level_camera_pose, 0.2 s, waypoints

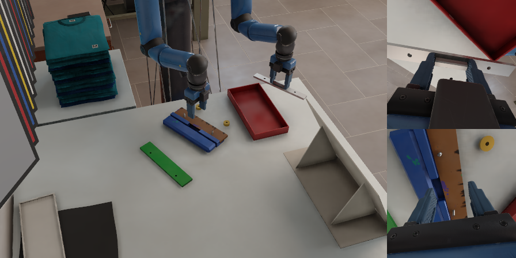R 13 1107 1220, 0 100 0, 67 0 75, 59. L 362 1089 1376, 2 100 -4, -75 4 66, 59. Camera 1186, 0 70 71, 100 0 0
R503777555500600500567500575059 L590772594502600496425504566059

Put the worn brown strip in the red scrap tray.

R503781555 L590772594502600496425504566049
